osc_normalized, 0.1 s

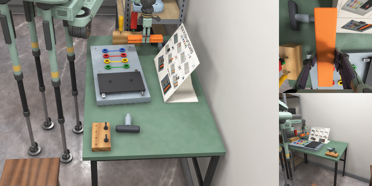R 590 162 150, 0 0 -100, 29 -96 0, 48. Base. Camera 786 -1621 1197, -9 76 -64, 98 16 6

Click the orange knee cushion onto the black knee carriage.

[-0.045, -0.140, 0.024, 0.000, 0.001, 0.005, 0.23, 0.000, 0.000, 0.000]
